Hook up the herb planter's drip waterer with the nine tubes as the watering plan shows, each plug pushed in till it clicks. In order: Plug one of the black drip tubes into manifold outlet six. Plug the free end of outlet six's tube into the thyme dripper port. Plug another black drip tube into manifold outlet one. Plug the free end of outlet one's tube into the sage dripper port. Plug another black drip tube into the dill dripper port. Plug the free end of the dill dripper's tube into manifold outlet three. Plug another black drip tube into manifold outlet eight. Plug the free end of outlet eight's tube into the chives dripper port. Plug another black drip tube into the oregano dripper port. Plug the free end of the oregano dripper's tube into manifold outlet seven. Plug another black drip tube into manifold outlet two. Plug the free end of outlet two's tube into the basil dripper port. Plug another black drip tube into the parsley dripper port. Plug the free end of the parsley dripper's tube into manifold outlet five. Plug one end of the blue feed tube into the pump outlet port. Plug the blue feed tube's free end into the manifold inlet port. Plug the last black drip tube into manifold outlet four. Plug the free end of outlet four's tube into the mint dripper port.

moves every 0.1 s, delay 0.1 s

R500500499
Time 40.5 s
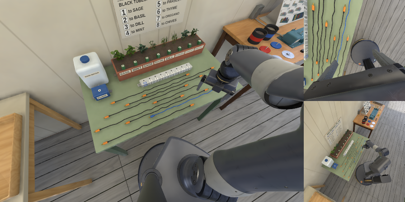C563 R572630326500600500585500448110e554525257 E532563

B501499503
B503497510
R501499500 B506495519
B509492529
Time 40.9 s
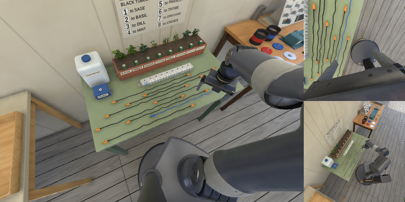C563 R572630326500600500585500448110e554525257 E532563

B512489539
B515487547
B517485555
B520483562
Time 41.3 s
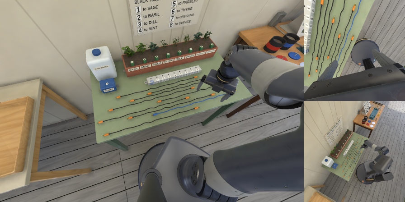C563 R572630326500600500585500448110e554525257 E532563

B522482568
B523481572
B524481575
B525480579
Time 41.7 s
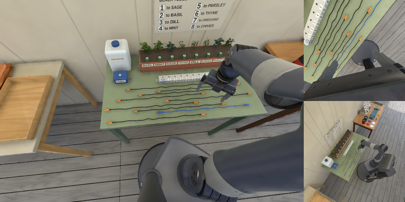C563 R572630326500600500585500448110e554525257 E532563

B525479578
B525479578
B524480576
B524481574
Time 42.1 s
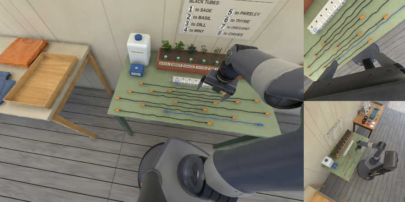C563 R572630326500600500585500448110e554525257 E532563

B523481572
B521482567
B519484560
B517486553
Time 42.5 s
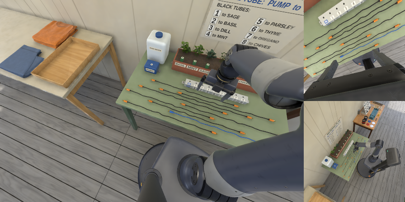C563 R572630326500600500585500448110e554525257 E532563

B514488544
B511490536
B508493527
B505496517
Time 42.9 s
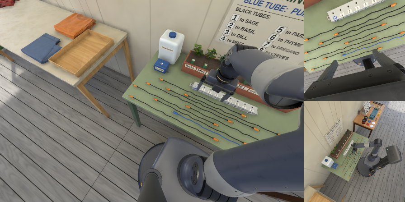C563 R572630326500600500585500448110e554525257 E532563

hold
hold
hold
hold
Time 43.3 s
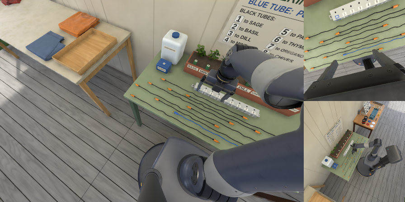C563 R572630326500600500585500448110e554525257 E532563

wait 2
Re499503498
hold
Re499508495
R500498499e498511493
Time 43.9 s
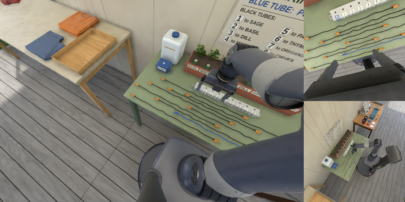C563 R572629326500600500585500448110e554526256 E532563

Re498513492
Re498513493
Re498515493
Re498517492
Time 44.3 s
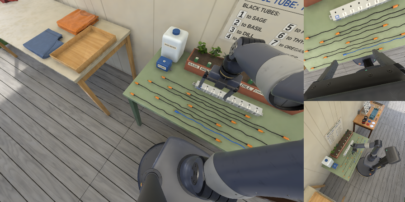C563 R572622326500600500585500448110e553525252 E532563

Re498518492
Re498519493
Re498519493
R501500500e498520494
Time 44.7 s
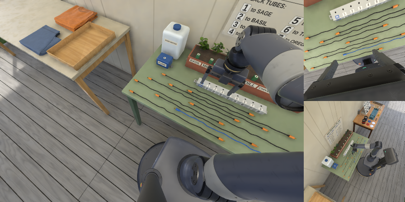C563 R572613326500600500585500448110e552525249 E532563

Re499520494
Re499520494
Re499519495
Re499520496
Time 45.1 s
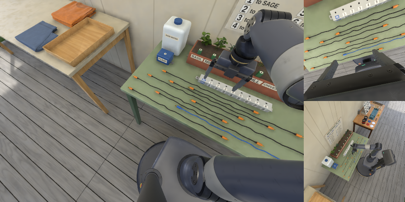C563 R572604326500600500585500448110e551525246 E532563

Re499520496
Re499520497
Re499520497
Re499518498
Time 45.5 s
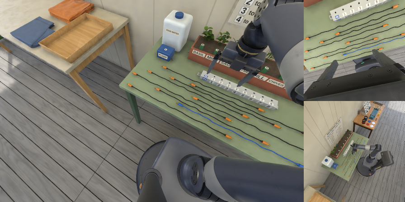C563 R572595326500600500585500448110e551525244 E532563

R500501500e500514499
Re500511500
Re500509500
hold
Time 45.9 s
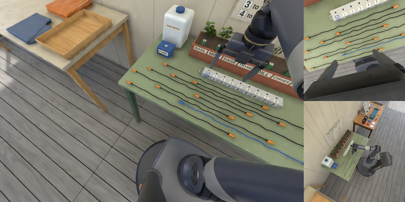C563 R572590326500600500585500448110e551524244 E532563

Re500504500
hold
hold
hold
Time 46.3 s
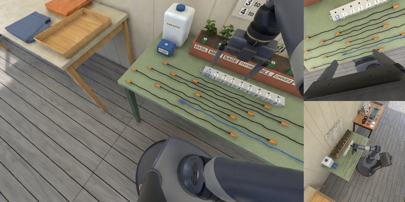C563 R572588326500600500585500448110e551524244 E532563

hold
E493496
E471484
E439466
R501500499 E409448
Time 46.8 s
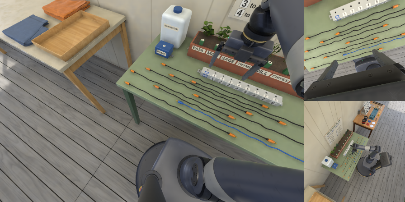C560 R565589330500600500588500453110e550524247 E528560

E391438
E392438
E411449
E444468
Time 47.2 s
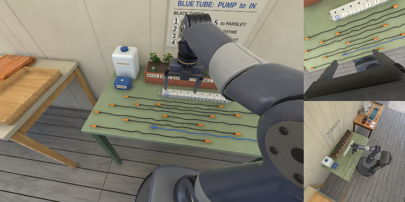C546 R518593345500600500600500496110e539529263 E502546

hold
hold
hold
hold
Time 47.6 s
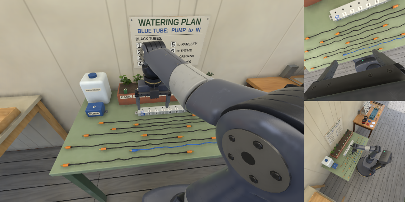C541 R502595345500600500600500510110e535530267 E494541

hold
hold
R506504503499498500460
R512509506497495500460
R516513509495490499460
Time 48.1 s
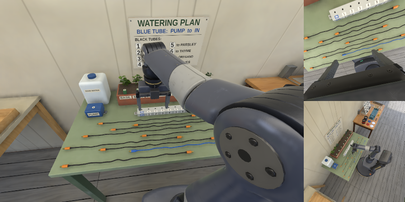C541 R504597347500600498599500514097e534531269 E494541

R519515511493486498460
R521516512492484498460
R522516512493484498460
R522515512493484497460
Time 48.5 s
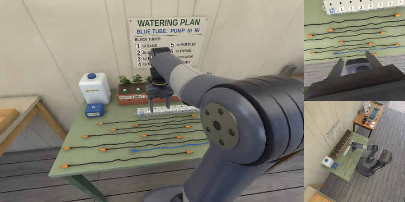C541 R512604352505599488593500536061e532532279 E494541

R521515512493484496465
R521516513493484496500
R521516513494484496500
R521516512494484495500
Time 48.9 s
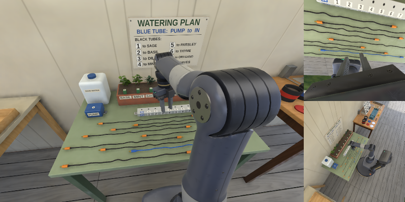C541 R522611358514597479581500558026e531534289 E494541

R521515511494484495500
R521516512494484495500
R520515512495485494500
R520515512496484493500
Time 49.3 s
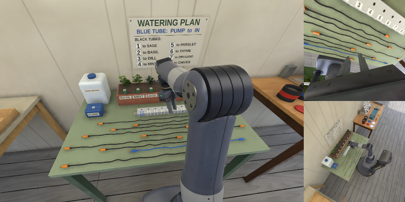C541 R531618363528593476565500576026e530538298 E494541

R520516513496483493500
R520516513496484493500
R521516513496484493500
R520515512497484493500
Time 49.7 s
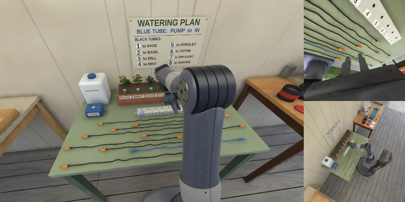C541 R540626369543588478544500590026e529541305 E494541

R520515512498484493500
R520516512498484492500
R520516512498484492500
R519516512499484492500
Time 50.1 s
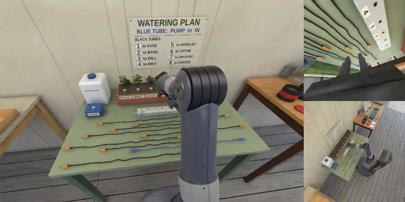C541 R548633375557581488521500598026e528544310 E494541

R519515512500484492500
R520515512500484492500
R519515512500485493500
R516513510500489494500
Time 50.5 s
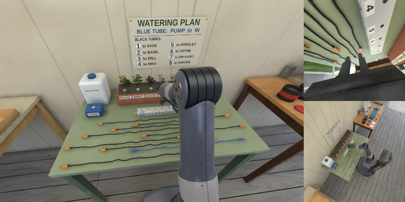C541 R557640381568574502497500600026e528546313 E494541

R513511508501492496500
R510508505501495498500
R507505503
R504502502500500500500
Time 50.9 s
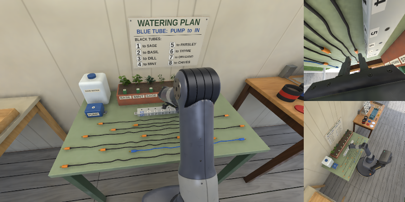C541 R561644383570571508489500599026e529547315 E494541

R501500500
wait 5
R501499499
hold
R500499499
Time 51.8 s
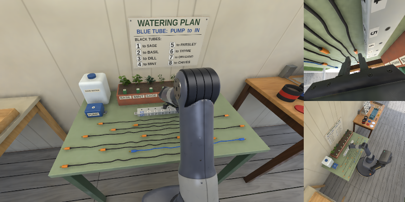C541 R561644383570571507489500599026e529547315 E494541

hold
hold
R507502501500500500496
R514506503500499500500
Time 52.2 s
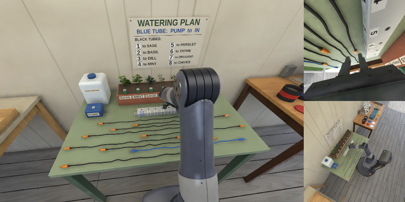C541 R562644384570571508489500599022e530548316 E494541

R517508504
R516509504
R511510503
R506510501
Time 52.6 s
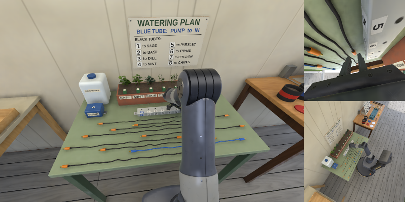C541 R569649386570571508488500599022e532550319 E494541

R503508500
R501505499
R500502499
hold
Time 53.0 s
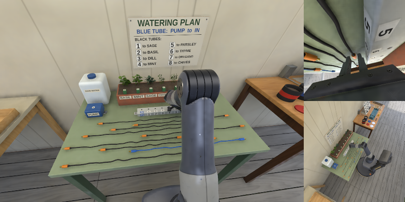C541 R569651386570571508488500599022e532551320 E494541

R501500500501499500478
hold
R500499499500500500500
hold
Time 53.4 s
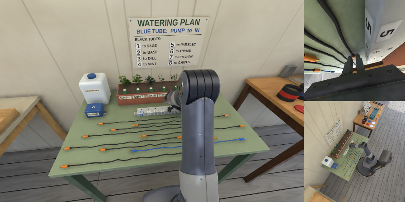C541 R569651386570571509488500599012e532551320 E494541

hold
hold
R499492497500500501500
R498485496500502502500
R497483496500506506500
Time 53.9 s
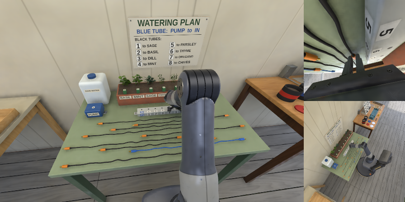C541 R569649385570571508488500599012e532549318 E494541

R496484497499510511500
R496485498499512514500
R496487499500513515500
R495489499501512514500
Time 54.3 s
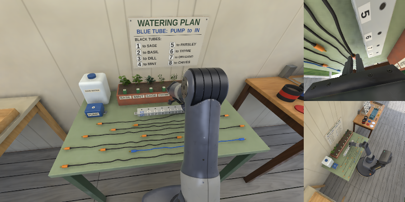C541 R567643384557582498503500600012e536547315 E494541

R495489499502512514500
R494490499502512514500
R494491499503512513500
R494492499504513513500
